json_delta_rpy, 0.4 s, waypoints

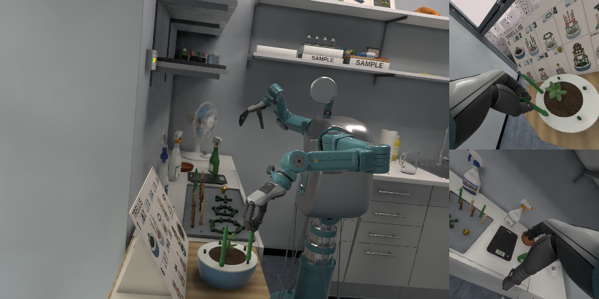R 410 -290 347, 0 0 -100, 100 0 0, 96, tips 15 -12 123, 21 106 124, 4 106 125. L 365 708 187, 6 0 -100, -70 -71 -4, 3, tips 15 -38 125, 22 -57 126, 4 -54 124. Base. Camera 408 1713 607, 6 -98 -20, -99 -9 12

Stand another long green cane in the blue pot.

{"right": {"position": {"x": 0.3, "y": 0.1, "z": -0.1}}, "left": {"position": {"x": -0.2, "y": -0.1, "z": -11.4}, "grip": 0.00, "thumb": {"thumb_x": -1.2, "thumb_y": -9.2, "thumb_z": -2.8}, "index": {"index_x": -0.7, "index_y": 2.7, "index_z": -1.4}, "middle": {"middle_x": 0.5, "middle_y": 5.0, "middle_z": -2.3}}}
